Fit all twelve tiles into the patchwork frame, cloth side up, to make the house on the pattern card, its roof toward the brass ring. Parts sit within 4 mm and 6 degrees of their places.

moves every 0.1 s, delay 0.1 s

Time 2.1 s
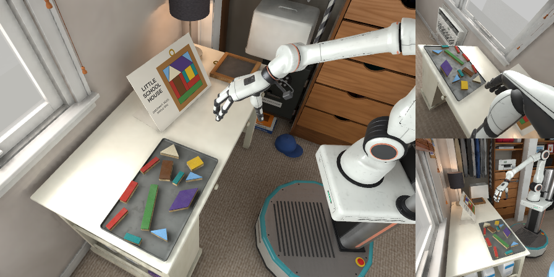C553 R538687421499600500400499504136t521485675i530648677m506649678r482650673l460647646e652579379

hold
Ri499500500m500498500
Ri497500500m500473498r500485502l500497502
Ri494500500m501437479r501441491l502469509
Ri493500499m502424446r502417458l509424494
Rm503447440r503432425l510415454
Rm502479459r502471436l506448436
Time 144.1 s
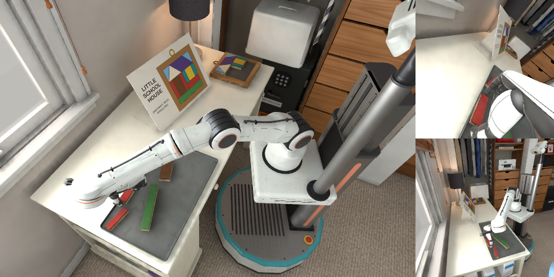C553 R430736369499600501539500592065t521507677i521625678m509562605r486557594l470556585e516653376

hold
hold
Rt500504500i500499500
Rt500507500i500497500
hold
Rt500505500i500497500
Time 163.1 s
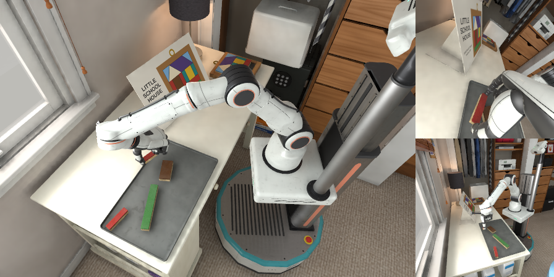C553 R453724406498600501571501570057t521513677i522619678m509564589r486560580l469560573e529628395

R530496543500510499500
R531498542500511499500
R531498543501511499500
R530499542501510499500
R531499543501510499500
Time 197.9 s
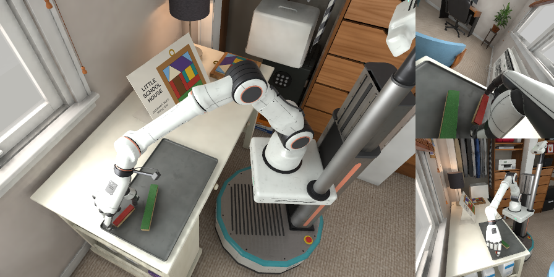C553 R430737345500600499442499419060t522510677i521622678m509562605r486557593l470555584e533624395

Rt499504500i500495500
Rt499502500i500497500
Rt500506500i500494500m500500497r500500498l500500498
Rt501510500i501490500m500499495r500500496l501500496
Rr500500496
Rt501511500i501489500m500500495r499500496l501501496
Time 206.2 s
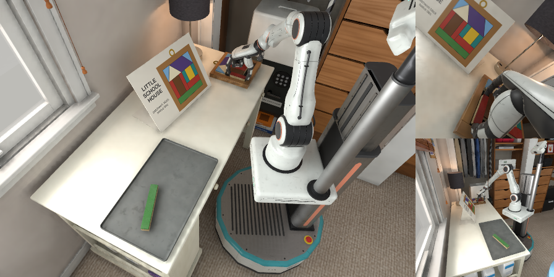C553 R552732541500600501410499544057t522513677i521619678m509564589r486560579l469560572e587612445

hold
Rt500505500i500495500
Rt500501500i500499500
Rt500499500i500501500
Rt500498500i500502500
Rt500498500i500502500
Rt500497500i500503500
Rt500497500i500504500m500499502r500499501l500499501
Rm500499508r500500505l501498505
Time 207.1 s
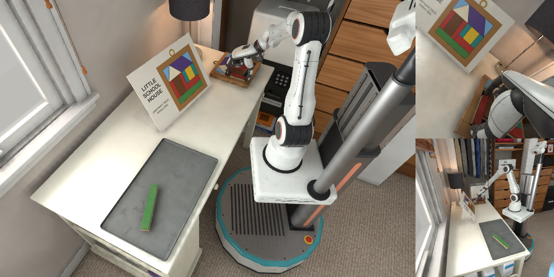C553 R552732541500600501410499544063t522509677i521623678m509564589r486560579l469559572e587612445

Rm500497510r500498505l501498504
Rm500498510r500498510l501498507
Rm500500508
Rm500501506r500499506l500500504
R500498499501500503500r500500503l500500502
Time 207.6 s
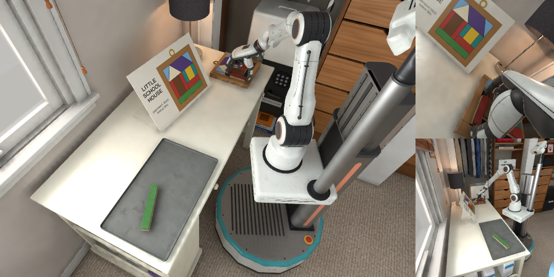C553 R552732541500600501410499544064t522508677i521625678m509561603r486558591l469556580e587612445

R501496499503500507500r500500502l501500502
R503494499504500509500r500500502l501500502
R504494499505500510500l501500502
R500495502504500508500l500499502
R492498504
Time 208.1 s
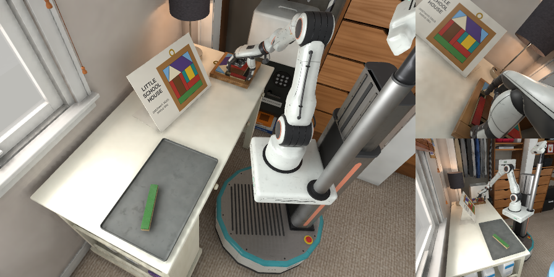C553 R552730542486599508411484544064t522507677i521625678m509562605r486557594l470556584e590611444

R487501506500500501500
R486504505l501500500
R488504504
R492501503
R496499501
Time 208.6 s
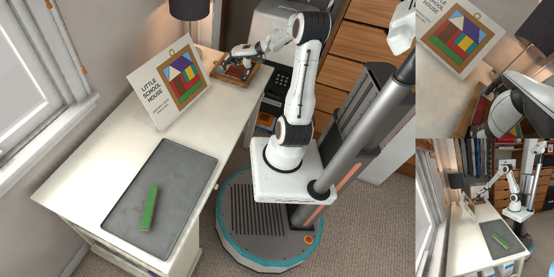C553 R546731545484598508412482543065t522507677i521625678m509562605r486557594l470556584e589613448

hold
hold
hold
R502493498
R503487498
R502483498
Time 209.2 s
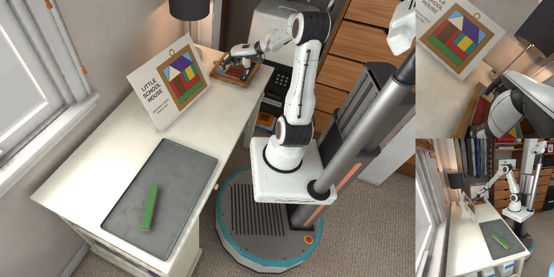C553 R546730545484598508412482543065t522507677i521625678m509562605r486557594l470556584e588613447

R500483498
R497485496499500497500
R494486493497500494500
R490487489496500492500
R489488488496500491500
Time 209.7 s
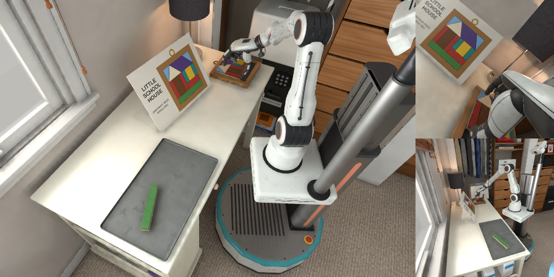C553 R545722543488599506411487544065t522507677i521625678m509562605r486557594l470556584e588610442

R491491489496500492500
R494493493498500495500
R497496496499500497500
hold
hold
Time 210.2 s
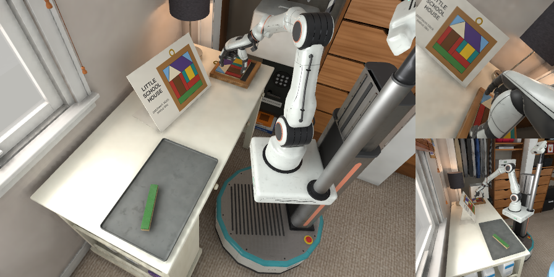C553 R542718538500600501411499545065t522507677i521625678m509562605r486557594l470556584e585608437

hold
Rt499498500i500504499m500500501
Rt499484499i501520494m499507518r500500508l500499502
Rt499464493i504534488m497540547r497515539l500500524
Rt500452480i507549474m497586548r494564562l495530557
Rt502462479i507535479m498607521r492606545l488591552
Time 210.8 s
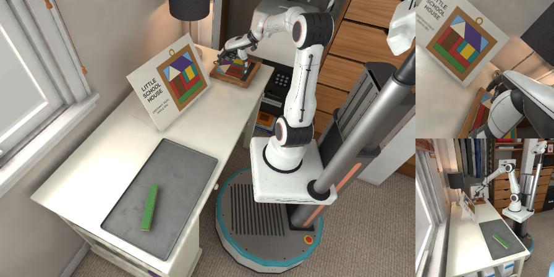C553 R542718538500600501411500545098t521489675i523645672m507572630r486558609l470553592e585608437

Rt499478482m500579495r496606507l485619503
Rt500491491i502509493r503562486l487587472
Rt499495494m500512494r504523489l499531477
R500500499500500500500i500503497m500504498r503508494l502508490
Rt500499498l502504495
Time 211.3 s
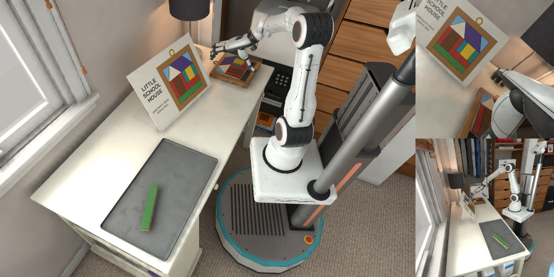C553 R542718538500600501410500545136t521448651i530684648m505683649r481681646l453676620e585608437

R497499493500501500500t500506503i500493507m500495506r500495506l502497504
R492499483500503499500t500510509i500488512m500489512r500489512l503491511
R487498472499505498500t500507508i500497503m500498502r500494506l502496506
R483498464499506498500t500503502i500499500m500499500r500496504l501497504
R480498458500507498500t500501501i500498503m500497503r500498502
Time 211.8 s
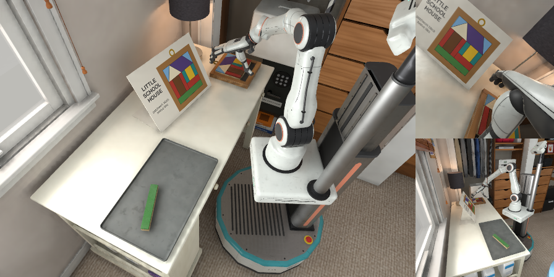C553 R539718532501600500413501548136t521456657i530676657m505677657r482676653l458672625e585607431

R478498455499508498500t500503503i500496504m500495505
R478498455499508498500t500503504i500496504m500495505l500499501
R477499453498508498500t500503502i500499500m500500499
R478499454498507498500t500499500i500499501m500499501
R478499455498507498500t500500499
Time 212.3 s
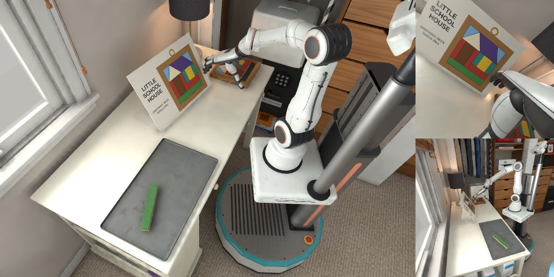C553 R527718508505600498421505562136t521459660i530673659m506674660r482674655l459670627e588604410

R479499457498507498500t500502500i500498502m500498502
R479499458498508499500t500500501i500500501m500499501
R480499459498508499500t500500501
R480500459498507499500i500500499
R480500459498507499500t500499499
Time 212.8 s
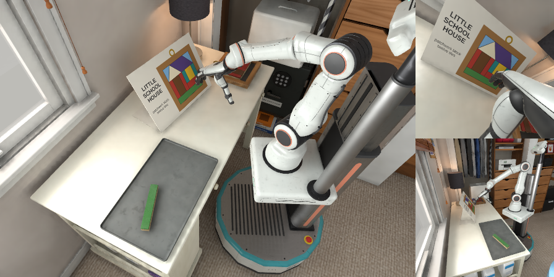C553 R516718484508600495432509572136t521460661i530673660m506673661r482674655l459670628e598604398

R479500457498508499500
R479501455498508499500
R478502454498508499500
R478502455498508500500
R478502454498508500500
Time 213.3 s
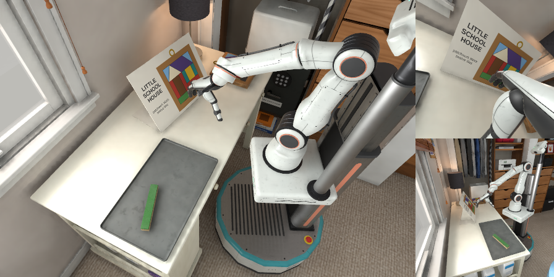C553 R504718460508599493444510582136t521458660i530672659m506673661r482674655l459670628e605605400

R478502454498508499500
R478503454498508499500
R478504453498508500500
R479504454499508500500
R478504454499508499500
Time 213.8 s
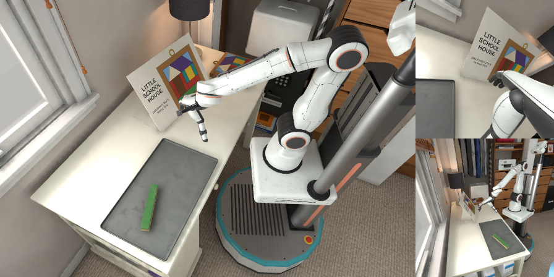C553 R492719435506600492457510590136t521458660i530672659m506673661r482674655l459670628e597604407

R478504455498508499500
R478504453498508500500
R479504454499508500500
R478505454500508499500
R478506454500508499500
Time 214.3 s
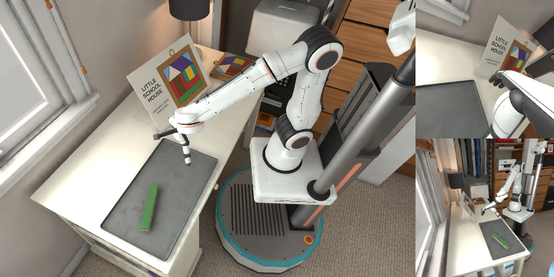C553 R480720410504600493472508596136t521458660i530672659m506673661r482674655l459670628e578604405

R478506453499508500500
R479505454499508500500
R479505455500508499500
R478505454501509499500
R478506455501508500500
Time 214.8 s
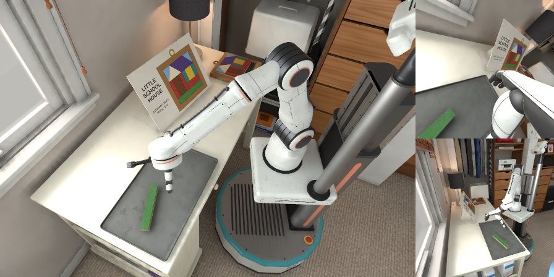C553 R467723384504600496488504599136t521458660i530672659m506673661r482674655l459670628e557611393

R479508455500508500500
R479509455500508500500
R481512460500507499500
R484515466500506499500
R489516478499504500500
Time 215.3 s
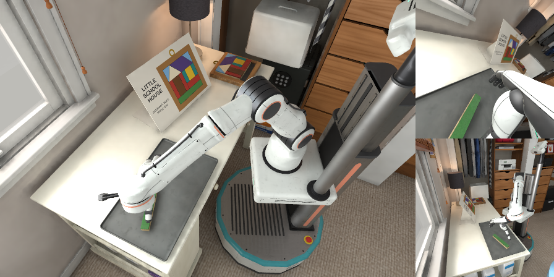C553 R456727360504600500504500600136t521458660i530672659m506673661r482674655l459670628e539626376

R494515488498502500500
R498509497
hold
hold
hold
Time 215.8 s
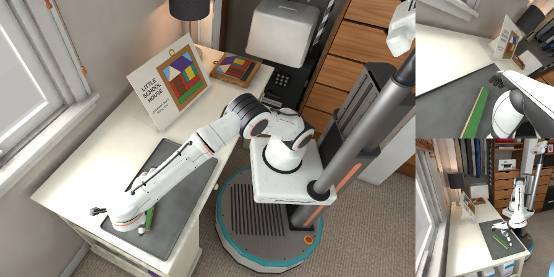C553 R452733353504600500508500600136t521458660i530672659m506673661r482674655l459670628e533633371

hold
hold
R501499503
hold
hold
hold
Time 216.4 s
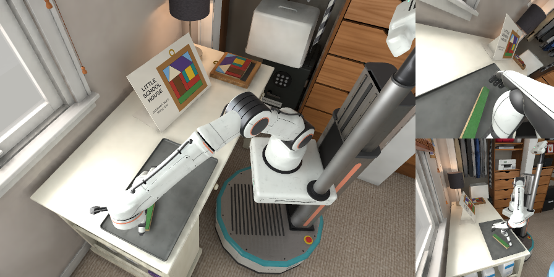C553 R452733353504600499508500600136t521458660i530672659m506673661r482674655l459670628e534633372

R500503501501500501500
R499508501
R500512501
R500512501
R501510501
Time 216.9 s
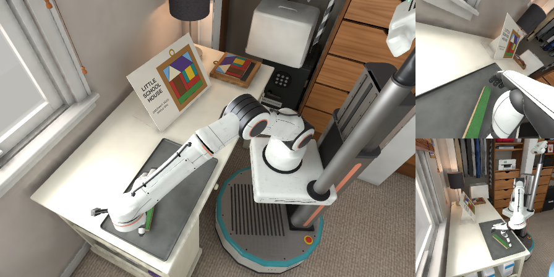C553 R452736353504600500508500600136t521458660i530672659m506673661r482674655l459670628e533634371

R501507501
R501504501
hold
hold
Rt500503502i500499502m500497503r500497503l501499501
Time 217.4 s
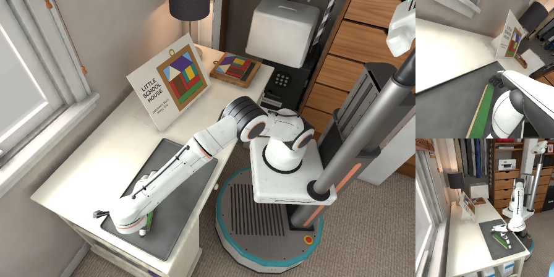C553 R452740354504600500508500600136t521458660i530672659m506673661r482674655l459670628e532635371

Rt500509505i500493507m500492507r500492507l501494506
Rt500512507i500489510m500488510r500488510l501490509
Rt500510505i500488509m500489508r500489508l501489510
Rt500503503i500498501m500499500r500494504l501495504
R501500501500501500500t500498499i500498500l500497502
